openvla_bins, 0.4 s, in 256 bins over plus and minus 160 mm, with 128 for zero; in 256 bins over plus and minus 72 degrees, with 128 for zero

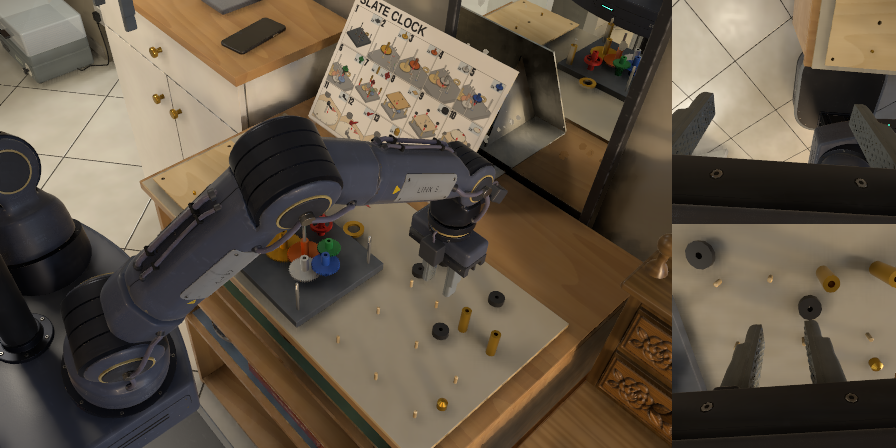R 163 89 1037, -2 70 72, 66 55 -52, 32. L -397 -381 1175, -1 70 71, 65 55 -53, 110. Base. Camera 914, 1 -70 -71

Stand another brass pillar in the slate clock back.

162 150 131 128 128 128 74 128 128 128 128 128 128 255 128 128 128
